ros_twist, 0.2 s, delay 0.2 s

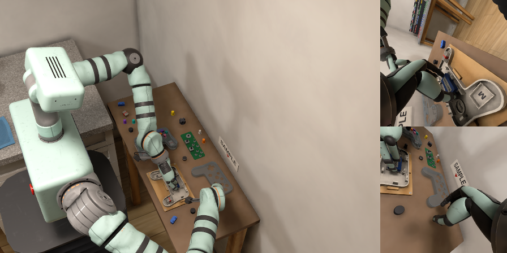R 454 -189 65, 0 0 -100, 71 70 0, 16, tips 12 19 105, 13 60 106, 5 36 62. L 366 -38 23, 35 -1 -94, 1 100 -1, 30, tips 12 -10 105, 12 -68 105, 5 -38 52. Base. Camera 4 -836 1452, 29 55 -78, 90 -43 3

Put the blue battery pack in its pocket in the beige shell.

right_twist: {linear: {x: 0.000, y: 0.000, z: 0.000}, angular: {x: 0.00, y: 0.00, z: 0.00}}
right_gripper: {position: 0.017}
right_thumb: {thumb_x: 0.000, thumb_y: 0.000, thumb_z: 0.000}
right_index: {index_x: 0.000, index_y: 0.000, index_z: 0.000}
right_middle: {middle_x: 0.000, middle_y: 0.000, middle_z: 0.000}
left_twist: {linear: {x: 0.000, y: -0.001, z: 0.002}, angular: {x: 0.00, y: 0.00, z: 0.00}}
left_gripper: {position: 0.031}
left_thumb: {thumb_x: -0.001, thumb_y: 0.066, thumb_z: 0.005}
left_index: {index_x: -0.005, index_y: -0.067, index_z: 0.005}
left_middle: {middle_x: 0.000, middle_y: 0.000, middle_z: 0.000}
cmd_vel: {linear: {x: 0.000, y: 0.000}, angular: {z: 0.00}}
